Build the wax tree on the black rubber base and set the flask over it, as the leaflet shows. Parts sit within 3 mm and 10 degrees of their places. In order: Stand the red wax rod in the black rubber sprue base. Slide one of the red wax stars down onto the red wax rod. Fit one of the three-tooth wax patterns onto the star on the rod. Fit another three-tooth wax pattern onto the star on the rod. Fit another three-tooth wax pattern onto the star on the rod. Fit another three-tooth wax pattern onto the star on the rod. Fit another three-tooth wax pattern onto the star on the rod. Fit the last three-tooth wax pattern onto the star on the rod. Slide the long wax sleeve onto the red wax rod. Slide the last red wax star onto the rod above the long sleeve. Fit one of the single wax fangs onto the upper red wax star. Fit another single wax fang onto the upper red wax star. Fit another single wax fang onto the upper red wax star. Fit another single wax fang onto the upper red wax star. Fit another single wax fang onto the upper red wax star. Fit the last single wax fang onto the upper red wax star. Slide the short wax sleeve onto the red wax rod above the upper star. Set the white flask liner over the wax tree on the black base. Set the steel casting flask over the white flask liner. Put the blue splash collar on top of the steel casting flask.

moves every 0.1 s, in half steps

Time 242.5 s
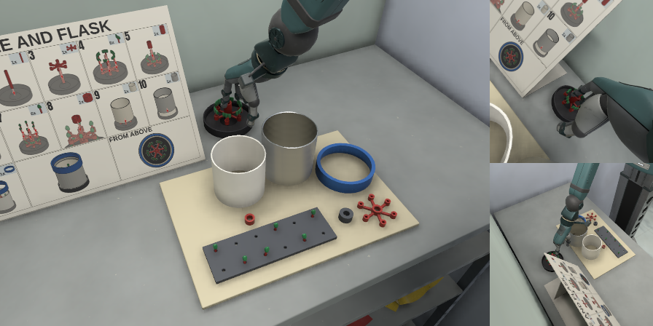C547 R496628405499600491441506580036t515520625i521604625m506537568e552503348

R502510504m500503497
R502512504
R500510503m500502498
R502508501
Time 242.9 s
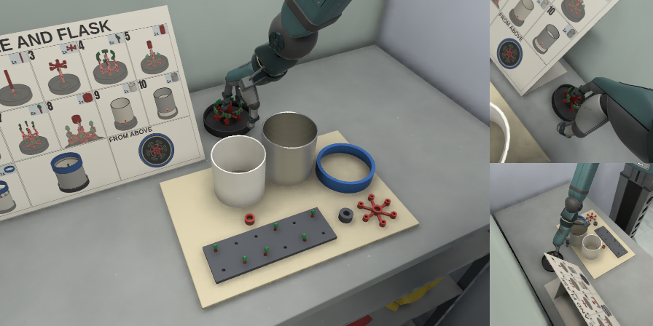C547 R496630405499600491441506580037t515520625i521604625m506540565e551505349

R502506501
R502502504
R502502504
hold
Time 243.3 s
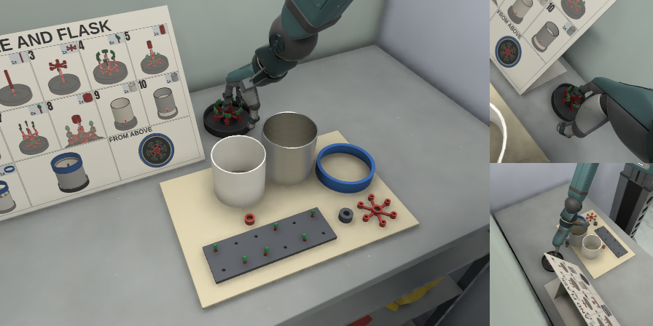C547 R497631406499600492441506581038t515520625i521604625m506540564e551506349

R500502503
R500500503500500500500
hold
hold
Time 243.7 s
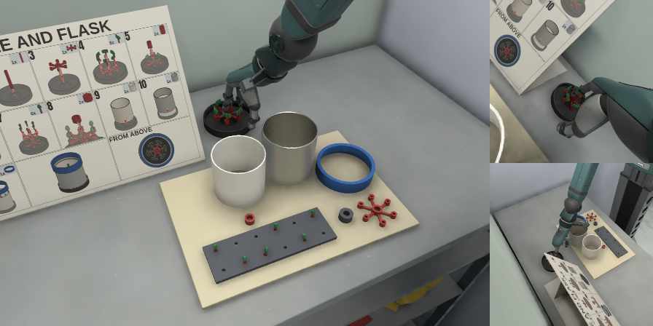C547 R497631406500600492441506581038t515520625i521604625m506540564e552506349

hold
R496502499
R493504499
R494506501
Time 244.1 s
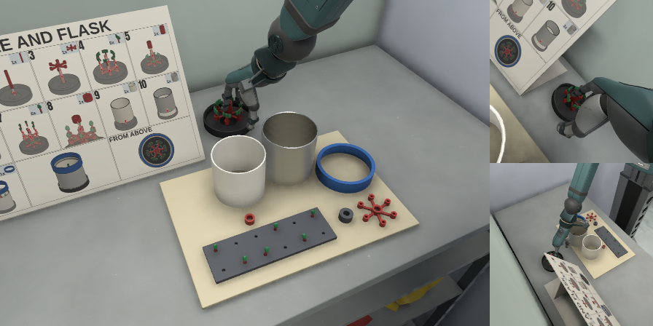C547 R496631406499600492441506580038t515520625i521604625m506540564e551507349

R497506500
R500506500
R501506498
R500504497
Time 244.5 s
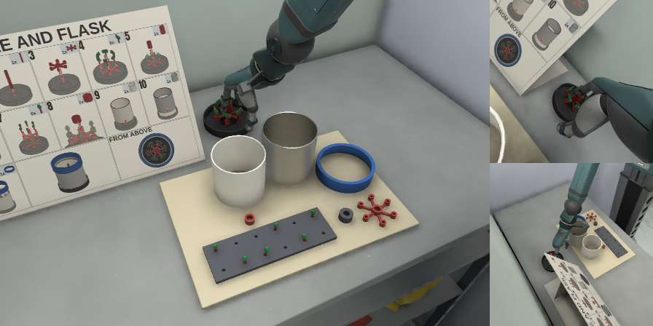C547 R496633406499600492441506580038t515520625i521604625m506540564e551508349

R501502496
R501500496
hold
R498500499
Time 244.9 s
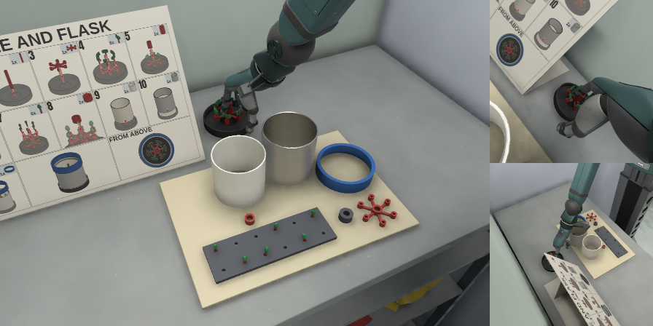C547 R496633405499600491441506580038t515520625i521604625m506540564e551508349

hold
hold
hold
hold
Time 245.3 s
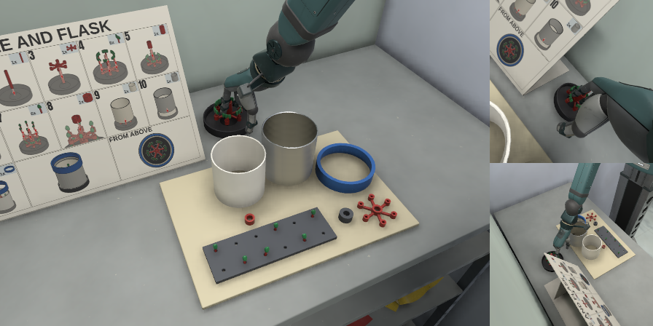C547 R495633405499600491441506580038t515520625i521604625m506540564e551508349

R501500498500498500500
R501500496
hold
hold
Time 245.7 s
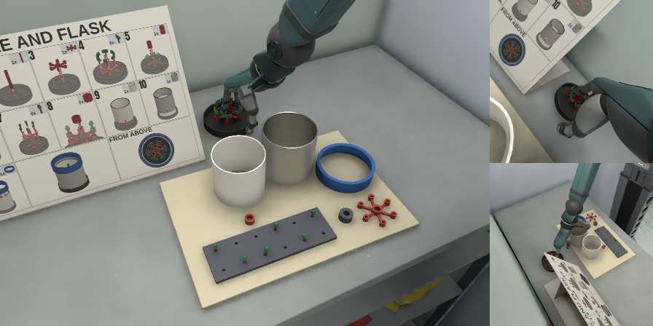C547 R496633405500600492440506580038t515520625i521604625m506540564e551508349

hold
hold
hold
hold
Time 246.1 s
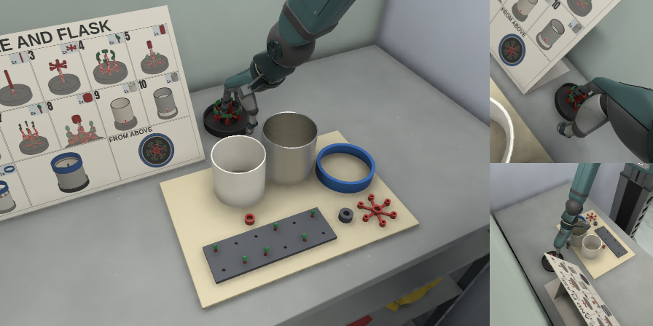C547 R496633405500600492440506580038t515520625i521604625m506540564e551508349

hold
hold
R500498503
R500496503
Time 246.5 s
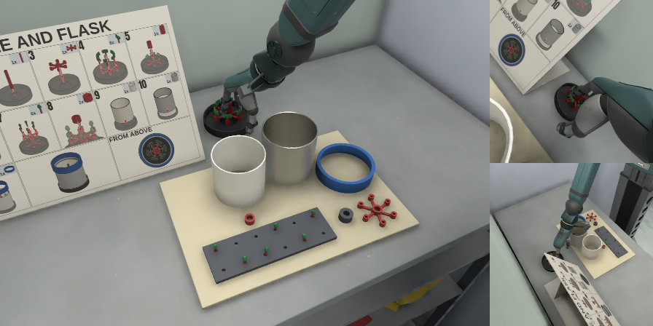C547 R496633405500600492440506580038t515520625i521604625m506540564e551508349

R500490503500500500500
R502486501
R500484500497502500500
R500484497496504499500
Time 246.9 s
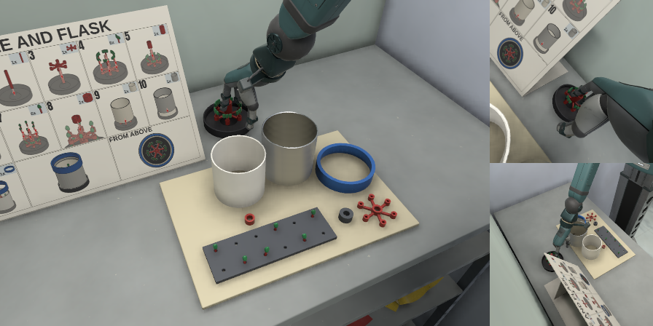C547 R496630405500600491441507581038t515520625i521604625m506540564e551506349

R496486492488508498500
R495488488483514496500
R493488484480516496500
R493490484479514494500
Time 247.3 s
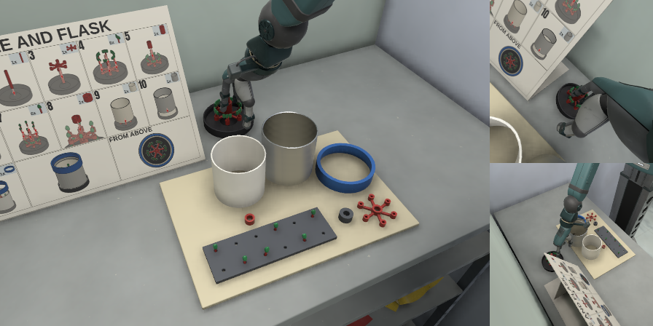C547 R494627402500598479449519584038t515520625i521604625m506540564e551504348

R494494482481510492500
R495498483485508493500
R496500489491504495500
hold
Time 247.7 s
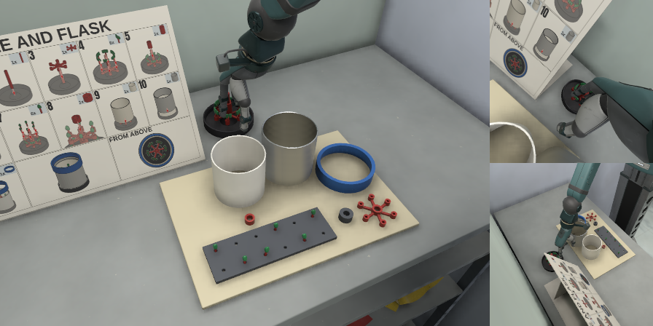C547 R494627399504595470454528584038t515520625i521604625m506540564e550505347

hold
hold
R500504500
R500508500
R500510500
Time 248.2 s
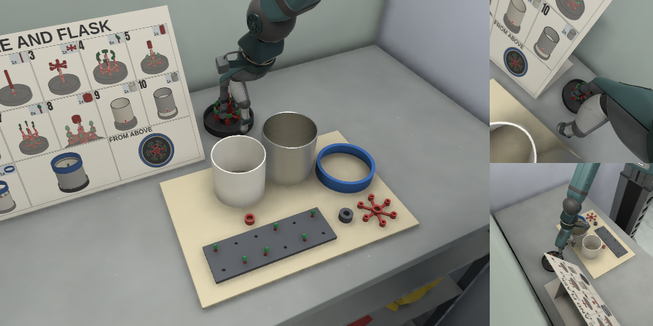C547 R494628399504595470454528584038t515520625i521604625m506540564e549506347

R502510501
R502508501
R502506501
R500504500
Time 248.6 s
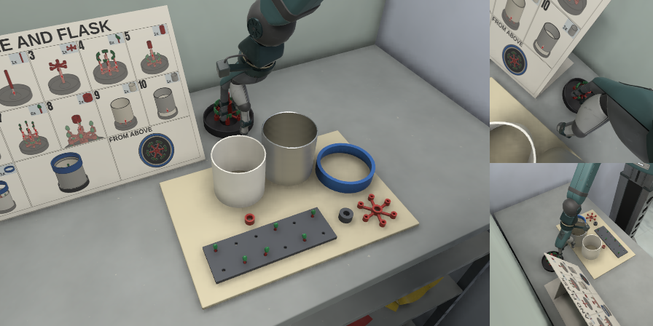C547 R494630399504595470454528584038t515520625i521604625m506540564e549507348

R500502503
hold
R500502503
hold
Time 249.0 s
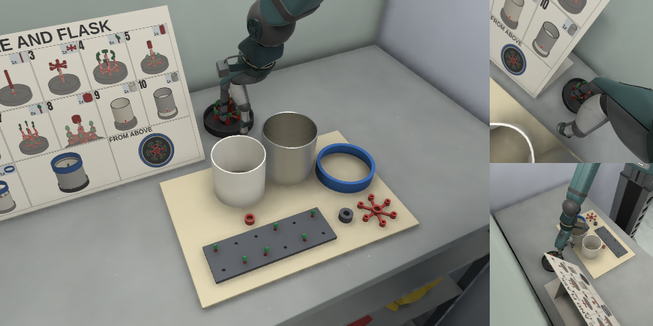C547 R494630399504595470454528584038t515520625i521604625m506540564e549508348

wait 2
R501498498
R501496496
R499490494
R501484496
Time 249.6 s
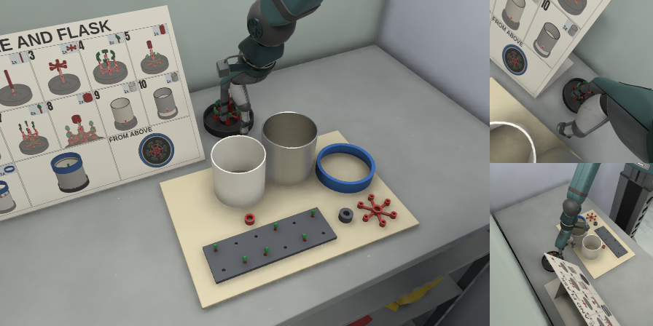C547 R494629399504595470454528584038t515520625i521604625m506540564e549507347

R503478497503494500500
R504474498507488501500
R508468496516476500500
R510462498521468499500
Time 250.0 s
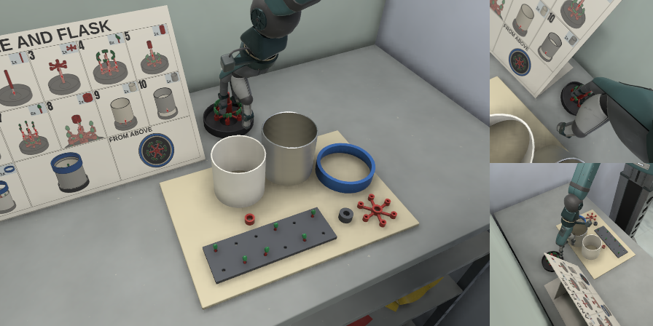C547 R495624398506597476446523581038t515520625i521604625m506540564e551501346

R510464498521468499500
R508472499517476498500
R504486501508488499500
R502496501503496500500
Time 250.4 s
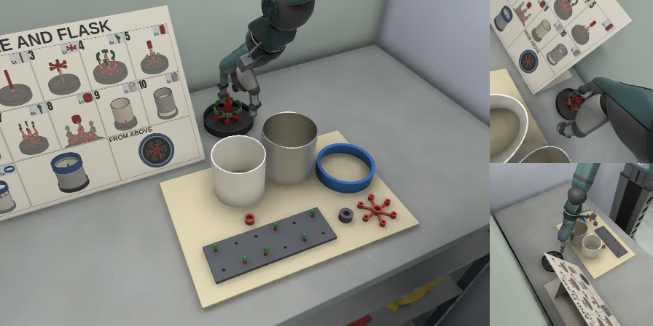C547 R497618399510599489433515573038t515520625i521604625m506540564e553495344

hold
hold
R502484491500498500500t500485500i500485501m499507538
R506470479501496498500m499543561
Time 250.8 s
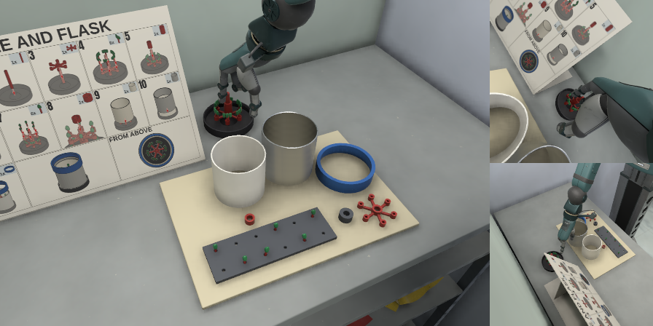C547 R497617398510599490432514572038t515517625i521602626m503538571e553494343

R514466457501492498500
R523472437501490498500m502537524
R537478417503486497500m499516504
R549484403504484498500i500499500m499510501
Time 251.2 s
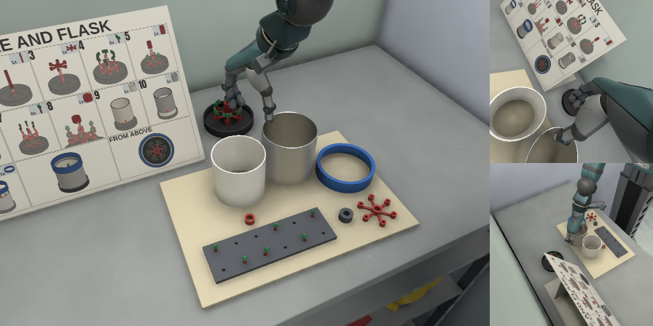C547 R502611386512599492427514567066t515505625i521590626m506581624e556484337

R561488397504484498500
R571494398506486499500
R574506403506486499500
R572524409504486498500
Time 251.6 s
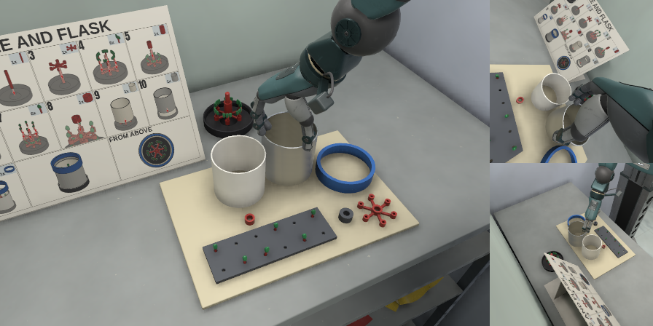C547 R516610365512599499421510560069t515505625i521589626m505589625e560473328

R560558427502488494500
R549586447501490496500
R552598471500500497500
R564588488500512503500
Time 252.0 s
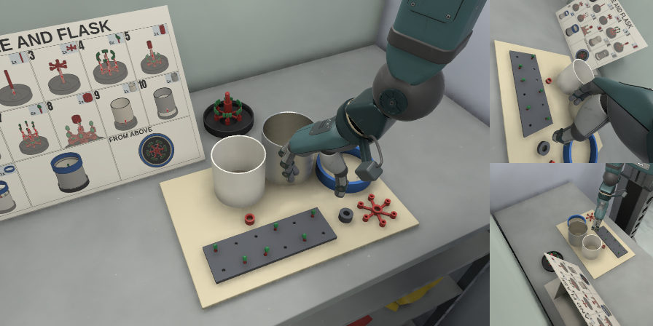C547 R528625354515599501417512555069t515505625i521589626m505589625e554482333

R586556496502524510500
R599522496504534514500
R593504496504534514500
R577504498503530513500
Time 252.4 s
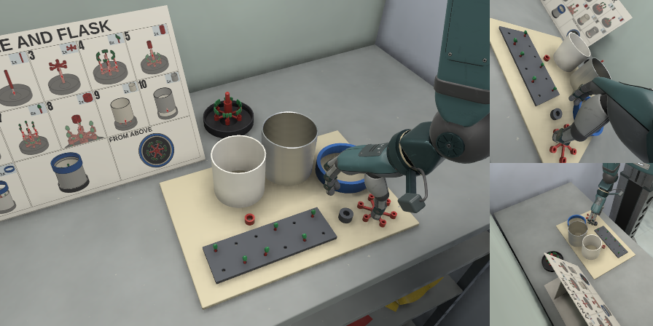C547 R545632352506600501430504571069t515505625i521589626m505589625e556492344

R552512499504520508500
R533518501502512504500
R517514501502506501500
hold
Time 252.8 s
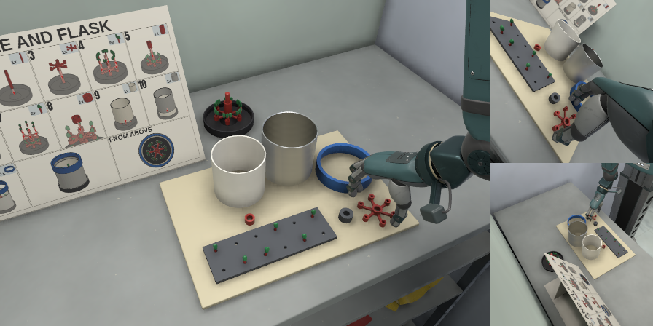C547 R553635352502600502438500579069t515505625i521589626m505589625e558498350

R502500501
hold
hold
hold
R500512500
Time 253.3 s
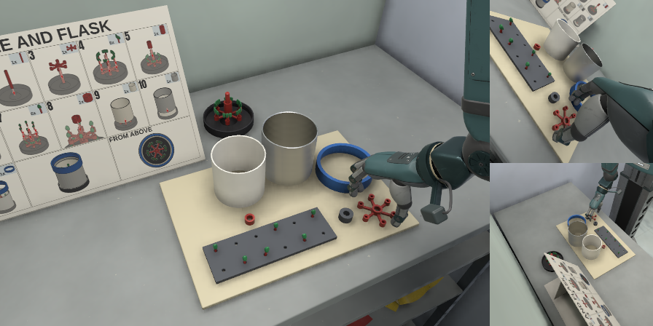C547 R553635352502600502438500579069t515505625i521589626m505589625e559498350

R499526502
R499528502
R500522500
hold
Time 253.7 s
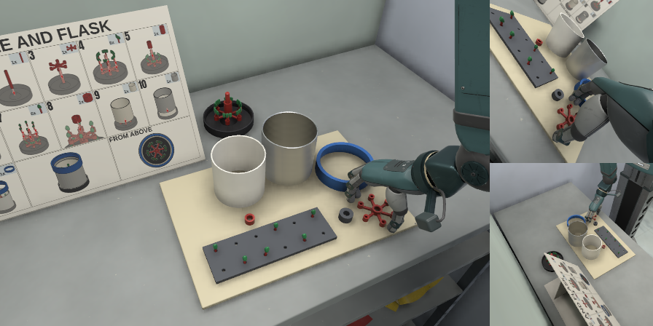C547 R553640352502600502438500579069t515505625i521589626m505589625e557503352

R501504498
hold
hold
Rt500505500i500495500m499494500
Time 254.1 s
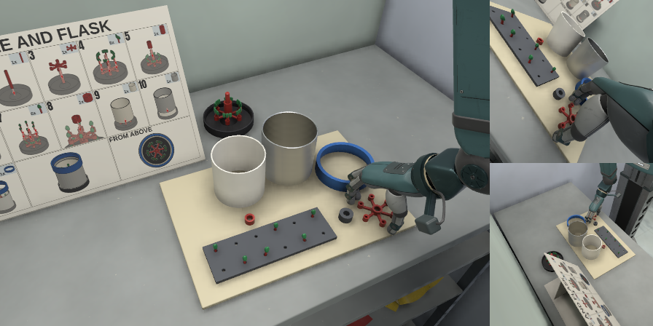C547 R553641352502600502438500579069t515505625i521589626m505589625e557504353

Rt500511500i500489500m499488500
Rt500511500i500489500m500488500
Rt500509500i500491500m500495500
Rt500499500i500500499m500501500
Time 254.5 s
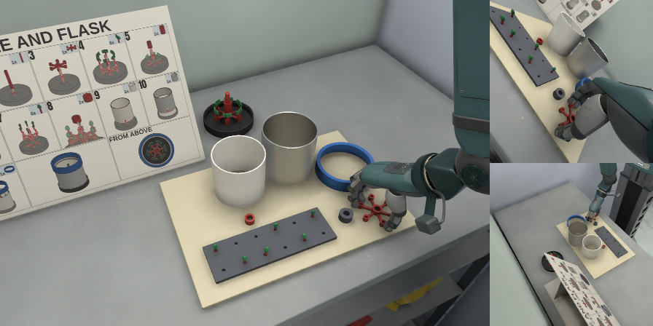C547 R553641352502600502438500579053t515512625i521579626m504580625e557504353

Rt500502500i500499500m501500500
Rm500499500
Rt500503500m500498500
Ri499498500
Rt501504499i499497499m500498499
hold
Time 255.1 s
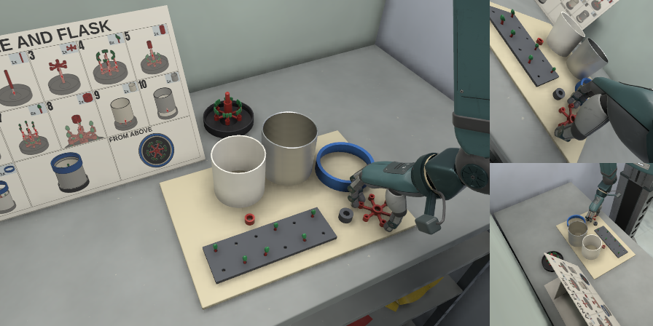C547 R553641352502600502438500579053t515512625i521579625m504579625e557504352

hold
R499492502
R500484500
R500476500
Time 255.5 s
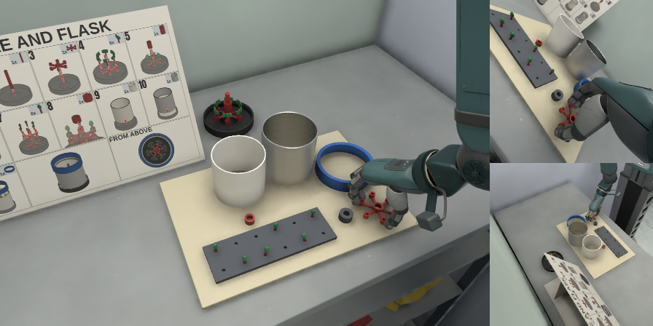C547 R553639352502600502438500579052t516512624i521579625m504579625e557502352

R501476498
R500484500
Rt499504500i500498500m501498500
hold
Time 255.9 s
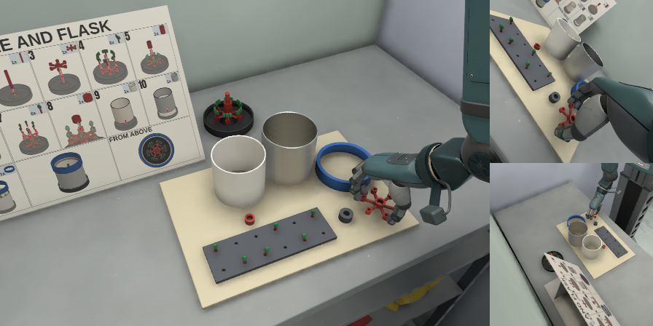C547 R553636352502600502438500579053t515512624i521579625m504579625e558498351

hold
R498484509498502499500
R494468521494504498500
R487456538488506493500
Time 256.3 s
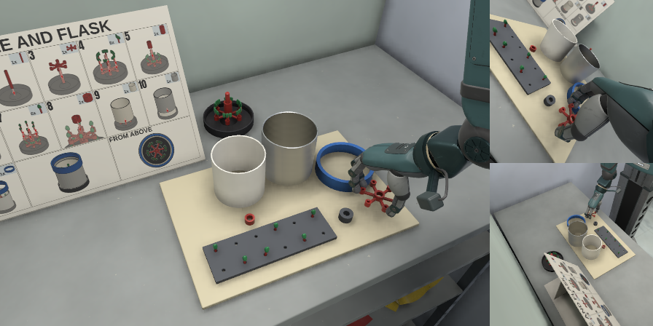C547 R552632355503600499440503580053t515512624i521579625m504579625e560493349

R478450555482508490500
R470444574477512487500
R465440590475512487500
R462438600475512487500
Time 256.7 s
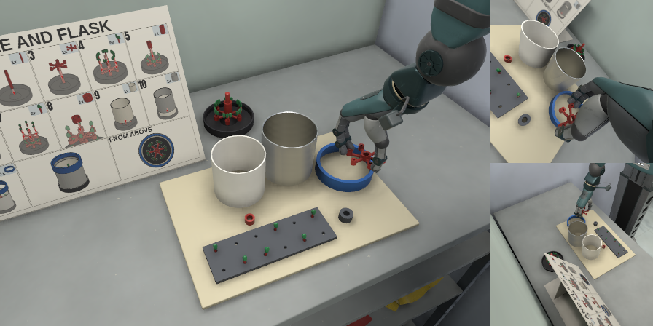C547 R547622368510598485446518582053t515512624i521579625m504579625e569478342

R458440602476512488500
R447448599
R438458591502502501500
R424478574517494511500
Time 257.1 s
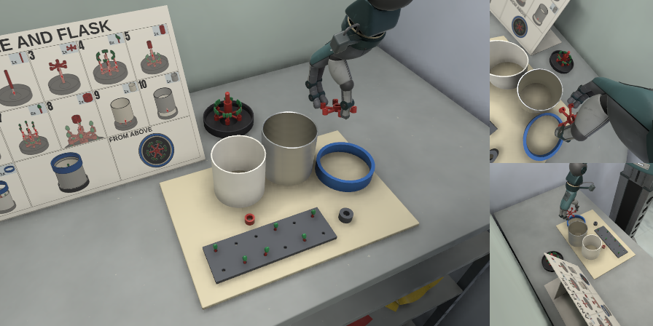C547 R534610391512596476451527583053t515512624i521579625m504579625e571476341

R409496557529486518500
R400508550529484516500
R397512550520484511500
R393512552512484505500
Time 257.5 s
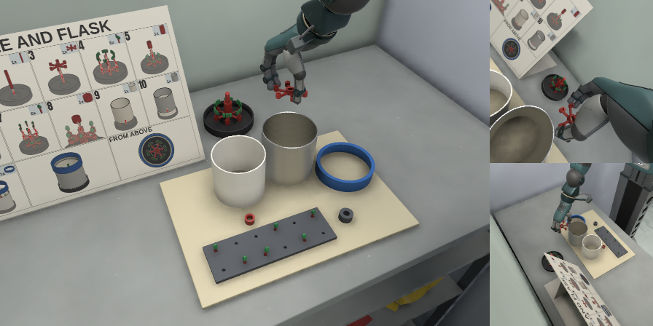C547 R513611403506600493440509580053t515512624i521579625m504579625e563484343

R394512553510486503500
R397514550509486505500
R405516546509488505500
R420520538509490505500
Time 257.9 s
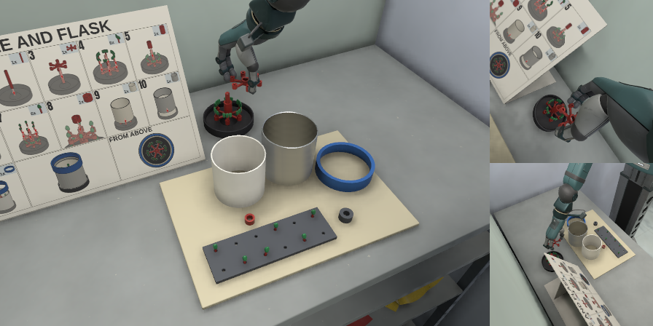C547 R493614414504600499433504574053t515512624i521579625m504579625e555497347

R438526529509492505500
R459530518507494504500t501504500m500498500
R477528509
R490518502
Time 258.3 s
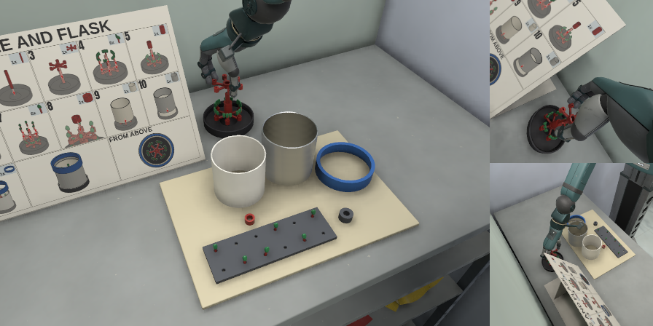C547 R485619418503600502430500572053t515512624i521579625m504579625e551507349

R498508499
R501502498502500501500
hold
hold
